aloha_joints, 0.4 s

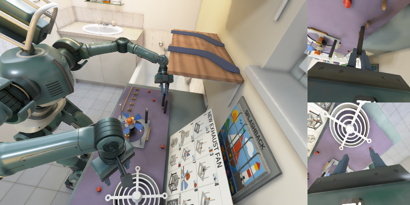R joints 118 52 -112 82 -73 93 62, 510 -344 182, -1 0 -100, -58 -82 0, 63. L joints 94 40 -100 63 -47 61 117, 622 184 115, 19 -65 -74, 96 28 0, 13. Torso joints 327. Base. Camera 622 -532 675, -6 75 -66, 99 15 7
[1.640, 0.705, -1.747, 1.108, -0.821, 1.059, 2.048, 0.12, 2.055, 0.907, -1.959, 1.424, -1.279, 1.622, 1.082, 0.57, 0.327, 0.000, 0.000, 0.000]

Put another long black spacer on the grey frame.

[1.734, 0.813, -1.767, 1.344, -0.869, 1.033, 2.178, 0.00, 2.054, 0.907, -1.959, 1.425, -1.280, 1.622, 1.081, 0.57, 0.327, 0.000, 0.000, 0.000]
